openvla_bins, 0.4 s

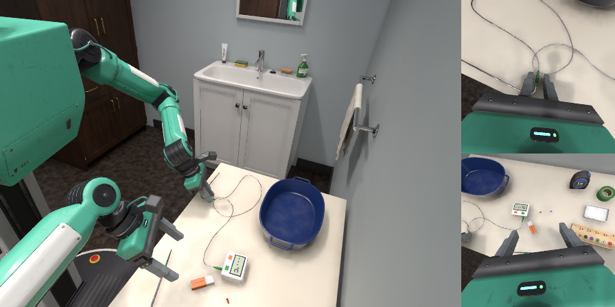R -120 216 586, 59 65 48, 4 57 -82, 88. L -74 154 979, 45 76 47, -9 56 -82, 21. Base. Camera 704, 5 -82 -57

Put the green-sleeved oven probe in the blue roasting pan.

128 128 128 128 128 128 204 128 130 129 128 128 128 49 128 128 128
